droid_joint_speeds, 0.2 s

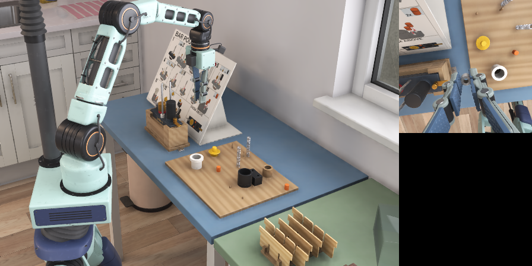R joints -51 28 -11 81 5 71 10, 421 373 224, 1 0 -100, 50 -87 0, 15. Torso joints 409. Base. Camera 188 -1323 1001, 12 87 -48, 99 -13 1

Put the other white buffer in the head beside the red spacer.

[-0.25, 0.10, 0.17, -0.43, -0.08, 0.34, 0.04, 0.92, 0.000, 0.000, 0.000, 0.00]
